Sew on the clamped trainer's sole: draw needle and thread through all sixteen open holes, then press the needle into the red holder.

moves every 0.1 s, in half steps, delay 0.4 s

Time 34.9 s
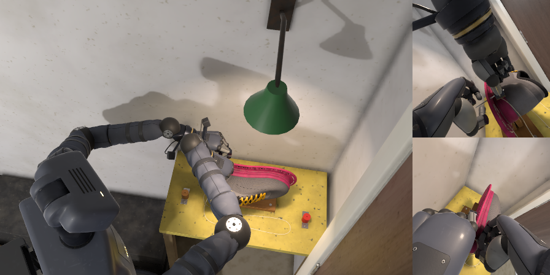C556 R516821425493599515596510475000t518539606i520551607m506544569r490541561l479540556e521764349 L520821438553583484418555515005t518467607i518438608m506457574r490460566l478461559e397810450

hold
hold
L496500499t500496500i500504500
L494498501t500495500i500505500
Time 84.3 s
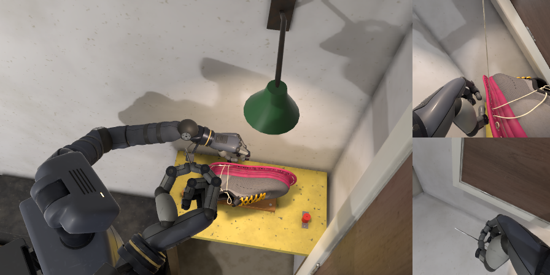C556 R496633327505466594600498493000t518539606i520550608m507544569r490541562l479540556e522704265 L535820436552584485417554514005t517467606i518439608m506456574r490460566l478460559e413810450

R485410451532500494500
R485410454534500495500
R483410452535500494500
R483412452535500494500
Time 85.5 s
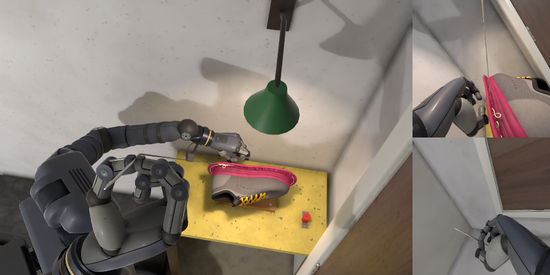C556 R486578297499417556599492490000t518539606i520550608m507544569r490541562l479540556e505687275 L535820436553584485417554514005t517467606i518439608m506456574r490460566l478460559e413810450

hold
hold
hold
hold
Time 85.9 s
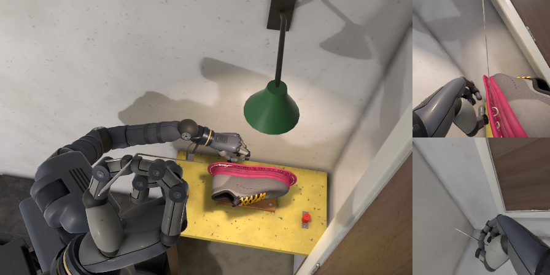C556 R486577296499416555599492490000t518539606i520550608m507544569r490541562l479540556e505686275 L535820436552584485417554514005t517467606i518439608m506456574r490460566l478460559e413810450

hold
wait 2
R498492496503500500500
R496484492506500499500
R496488495506500499500
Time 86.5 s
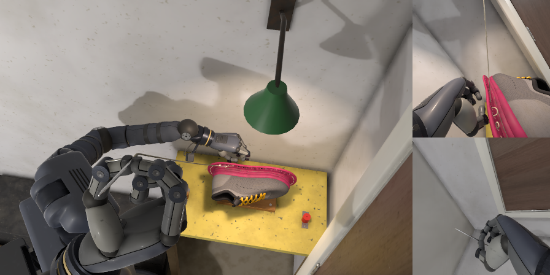C556 R486577296499416555599492490000t518539606i520550608m507544569r490541562l479540556e505686275 L535820436552584485417554514005t517467606i518439608m506456574r490460566l478460559e413810450

R497496498
hold
R501502498
hold
hold
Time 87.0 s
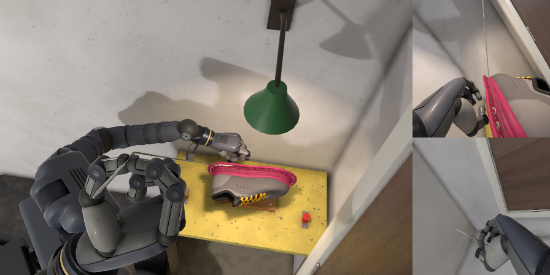C556 R486575295498415552599492490000t518539606i520550608m507544569r490541562l479540556e504686276 L535820436553584485417554514005t517467606i518439608m506456574r490460566l478460559e413810450

hold
hold
hold
hold
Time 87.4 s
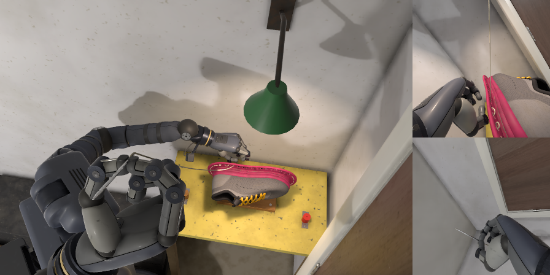C556 R486575295499415552599492489000t518539606i520550608m507544569r490541562l479540556e504686276 L535820436552584485417554514005t517467606i518439608m506456574r490460566l478460559e413810450

hold
hold
hold
hold
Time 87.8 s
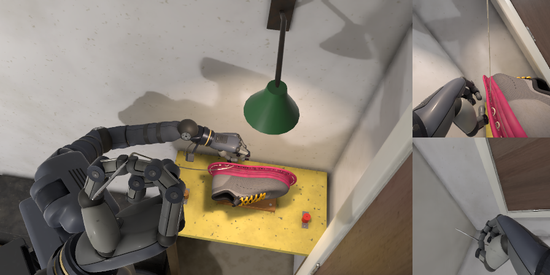C556 R486575295498415552599492489000t518539606i520550608m507544569r490541562l479540556e504686276 L535820436553584485417554514005t517467606i518439608m506456574r490460566l478460559e413810450

hold
R502514507494500501500
R507534518486500502500
R511556528478500503500
R514572538471500506500
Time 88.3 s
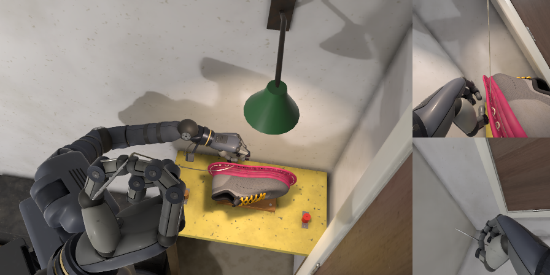C556 R486575295498415552599492489000t518539606i520550608m507544569r490541562l479540556e504686276 L535820436552584485417554514005t517467606i518439608m506456574r490460566l478460559e413810450

R516584542468500506500e533530482
R515588546465500506500e533530482
R515588549465500506500e531530488
R515588549466500505500e530530493
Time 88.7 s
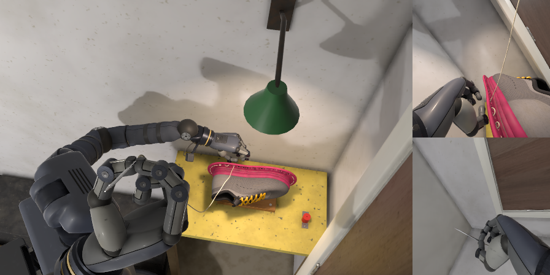C556 R487585300500421562599492490000t518539606i520550608m507544569r490541562l479540556e510690274 L535820436553584485417554514005t517467606i518439608m506456574r490460566l478460559e413810450

R515590549469500504500e529530494
R517590550471500506500e528530496
R517590550471500506500
R515588549471500506500
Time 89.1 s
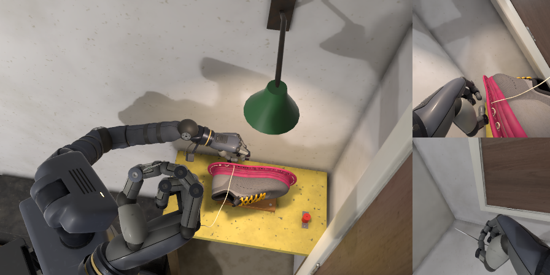C556 R491605311503439579600495492000t518539606i520550608m507544569r490541562l479540556e517697272 L535820436552584485417554514005t517467606i518439608m506456574r490460566l478460559e413810450

R515588549472500504500
R514590551472500504500
R516590552474500505500e521528496
R517588550474500505500e512526477
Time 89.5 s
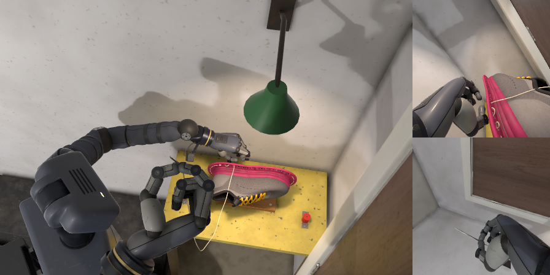C556 R495628324505460591600497493000t518539606i520550608m507544569r490541562l479540556e523703271 L535820436552584485417554514005t517467606i518439608m506456574r490460566l478460559e413810450

R515588549472500504500e510524480
R514588548472500504500e515524496
R516588552472500507500e512520494
R516590555472500507500e507516488
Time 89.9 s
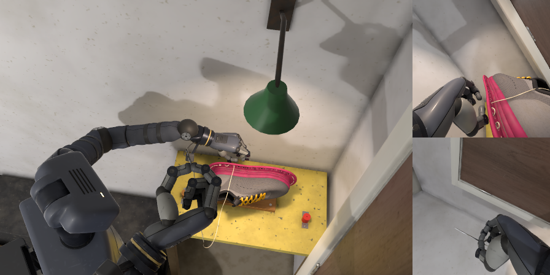C556 R498646334507476597600499493000t518539606i520550608m507544569r490541562l479540556e528710270 L535820436553584485417554514005t517467606i518439608m506456574r490460566l478460559e413810450

R516590552472500504500e510518497
R515588549472498504500e514518511
R517588550474498505500
R517590553474500505500
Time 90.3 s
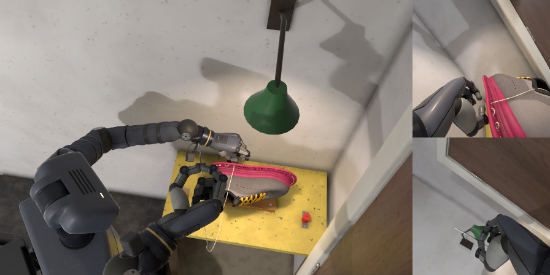C556 R502669347507499600600501493000t518539606i520550608m507544569r490541562l479540556e530714268 L535820436552584485417554514005t517467606i518439608m506456574r490460566l478460559e413810450

R516590555472500504500
R515588554472500504500
R516588552474500505500
R516590552474500505500
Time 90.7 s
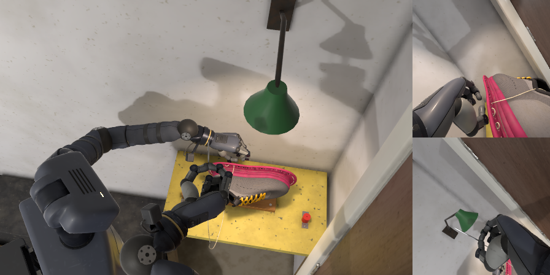C556 R505687356506517598600503493000t518539606i520550608m507544569r490541562l479540556e534718272 L535820436553584485417554514005t517467606i518439608m506456574r490460566l478460559e413810450

R517590553474500505500e511516538
R517590553474500505500
R517588553474500505500
R516588552473500502500
